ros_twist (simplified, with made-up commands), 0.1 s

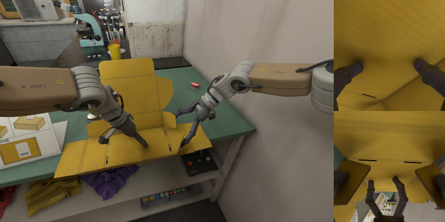R 515 -141 47, -3 71 -71, -100 -5 0, 118, tips 0 -66 146, 0 69 146. L 524 12 19, 20 -28 -94, 79 61 -1, 67, tips 0 41 146, 0 -42 147. Base. Head -12 38. Camera 119 -19 463, 77 -16 -62, -21 -98 0

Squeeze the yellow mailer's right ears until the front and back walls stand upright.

right_twist: {linear: {x: -0.001, y: 0.000, z: -0.013}, angular: {x: 0.00, y: 0.00, z: 0.00}}
right_gripper: {position: 0.126}
right_thumb: {thumb_x: 0.000, thumb_y: -0.110, thumb_z: -0.045}
right_index: {index_x: 0.000, index_y: 0.110, index_z: -0.043}
left_twist: {linear: {x: -0.001, y: -0.003, z: 0.001}, angular: {x: 0.00, y: 0.00, z: 0.00}}
left_gripper: {position: 0.080}
left_thumb: {thumb_x: 0.000, thumb_y: 0.000, thumb_z: 0.000}
left_index: {index_x: 0.000, index_y: 0.000, index_z: 0.000}
cmd_vel: {linear: {x: 0.000, y: 0.000}, angular: {z: 0.00}}
head: {pan: 0.00, tilt: 0.00}
